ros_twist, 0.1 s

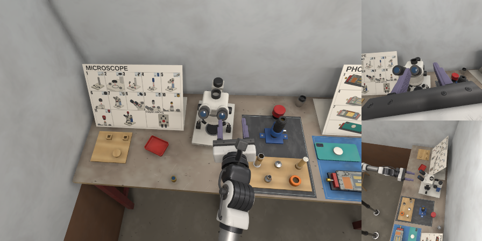R 726 178 313, 96 -24 -15, -22 -97 14, 58. Base. Camera 391 339 924, 53 -2 -85, -16 -98 -8

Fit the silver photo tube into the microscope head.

twist: {linear: {x: 0.091, y: -0.249, z: 0.001}, angular: {x: 0.27, y: 0.54, z: -0.26}}
gripper: {position: 0.062}
cmd_vel: {linear: {x: 0.000, y: 0.000}, angular: {z: 0.00}}
